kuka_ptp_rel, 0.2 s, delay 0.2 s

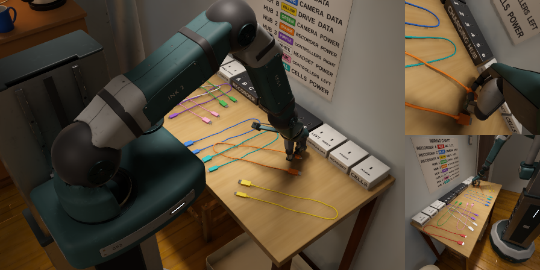R joints -89 62 94 -7 -17, 65 580 14, 17 -9 -98, -22 97 -13, 1, tips 19 34 106, 19 56 108, 6 45 63. Torso joints 699. Base. Camera 566 -122 897, -59 43 -68, 62 78 -5

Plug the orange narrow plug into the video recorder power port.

PTP_REL {A1 -0.35, A2 -0.30, A3 -2.60, A4 6.66, A5 -6.65}
GRIP(0.0)
